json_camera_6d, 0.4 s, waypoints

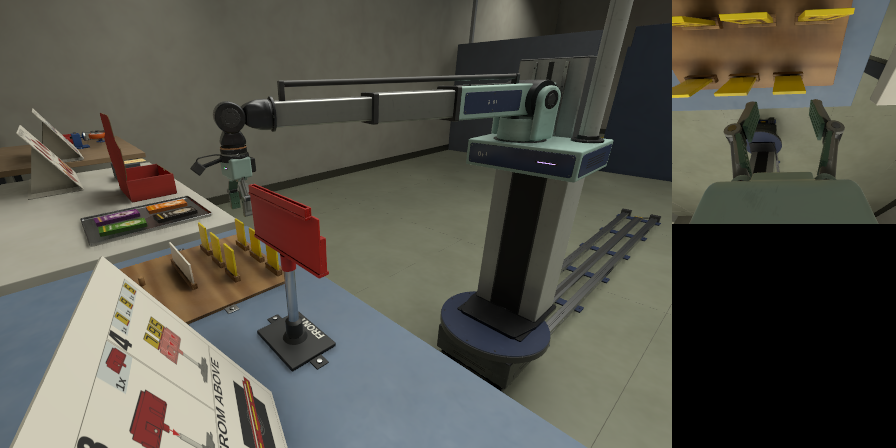R -246 -42 903, 3 92 38, -63 -28 72, 65. Camera 419, -3 -92 -39
{"arm": {"position": [-0.246, -0.042, 0.903], "rotation": [-0.774, 0.262, -0.576, -0.632, -0.281, 0.722], "gripper": 0.065}}

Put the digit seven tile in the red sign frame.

{"arm": {"position": [-0.249, -0.011, 0.923], "rotation": [-0.774, 0.263, -0.575, -0.632, -0.284, 0.721], "gripper": 0.065}}
